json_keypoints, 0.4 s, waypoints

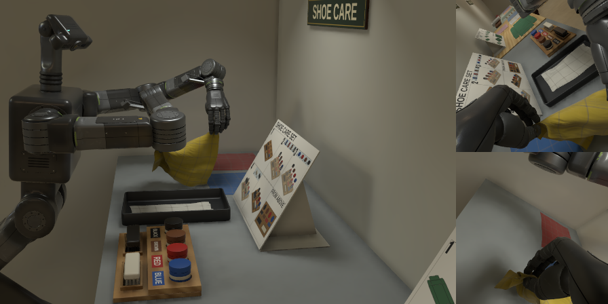R 351 165 145, 2 3 -100, 32 95 4, 0, tips 15 40 125, 21 56 126, 4 55 125, -13 50 121, -28 52 110. L 530 143 208, 0 -2 -100, 0 100 -2, 1, tips 15 -40 124, 21 -55 125, 4 -57 126, -12 -51 122, -28 -53 109. Base. Camera 328 -1640 602, 14 96 -25, 99 -14 0
{"right": {"points": [348.6, 161.0, 265.0, 347.3, 155.4, 144.8, 353.7, 174.3, 145.5], "thumb": [14.8, 40.3, 124.6], "index": [21.0, 55.7, 125.7], "middle": [4.0, 54.8, 125.0], "ring": [-12.7, 49.5, 121.4], "little": [-28.0, 51.9, 109.5]}, "left": {"points": [530.1, 145.8, 328.1, 530.0, 154.1, 207.9, 530.1, 132.7, 208.4], "thumb": [15.0, -40.0, 124.5], "index": [21.4, -55.3, 125.0], "middle": [4.5, -57.4, 125.7], "ring": [-12.2, -51.1, 121.6], "little": [-27.7, -53.1, 108.9]}, "base": [0.0, 0.0, 0.000]}

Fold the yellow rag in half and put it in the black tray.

{"right": {"points": [324.6, 129.4, 271.5, 322.8, 123.5, 151.2, 326.6, 143.1, 151.8], "thumb": [14.9, 42.6, 123.5], "index": [20.8, 54.1, 124.9], "middle": [4.1, 55.0, 124.5], "ring": [-12.7, 50.0, 121.4], "little": [-27.1, 51.0, 109.5]}, "left": {"points": [502.0, 117.5, 342.0, 501.8, 124.9, 221.8, 501.9, 104.9, 222.2], "thumb": [14.8, -41.0, 123.9], "index": [21.1, -53.6, 124.8], "middle": [4.5, -57.2, 125.7], "ring": [-12.2, -51.9, 121.6], "little": [-27.6, -54.0, 108.9]}, "base": [0.2, 0.0, -0.001]}
